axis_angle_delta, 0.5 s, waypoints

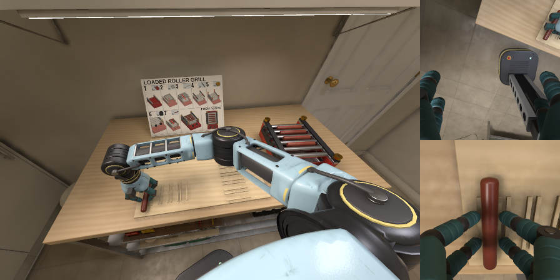R 441 73 28, 0 0 -100, -35 -94 0, 21, tips 19 -19 131, 19 19 131, -19 19 131, -19 -19 131. L 349 340 387, 0 0 -100, 0 -100 0, 112, tips 19 66 131, 19 -66 131, -19 -66 131, -19 66 131. Base. Head -28 46. Camera 123 -37 560, 61 -33 -72, -48 -88 0

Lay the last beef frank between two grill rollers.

right position: 0.0 0.0 -0.1; rotation: 1.00 -0.05 -0.07 0.1; gripper: 0.1; thumb: 0.0 0.5 -0.1; index: 0.0 -0.5 0.0; middle: 0.0 -0.5 0.0; ring: 0.0 0.5 0.0
left position: 0.1 0.0 0.0
base: 0.0 0.0 0.0
